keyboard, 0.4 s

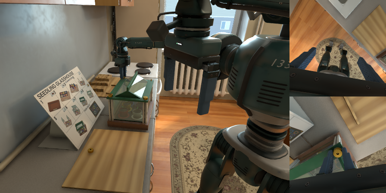R -129 401 1156, 0 100 0, 43 0 90, 23. L 86 166 364, 0 100 0, -42 0 91, 110. Base. Camera 596, 1 42 91, 100 -2 0

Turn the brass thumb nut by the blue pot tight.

R> f1 e48 x23
